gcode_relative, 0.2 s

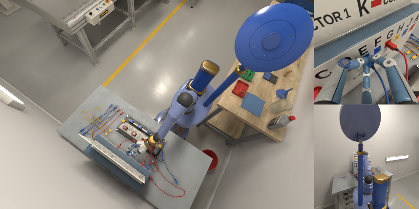R 666 -160 200, 77 -46 -44, -64 -53 -56, 4, tips 0 -3 142, 9 6 145, -14 8 144. Base. Camera 661 -23 1315, -35 -15 -92, -54 84 7

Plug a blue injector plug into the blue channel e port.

G91 G1 X0.0 Y0.0 Z0.0 A0.0 B0.0 C0.0 S16.1
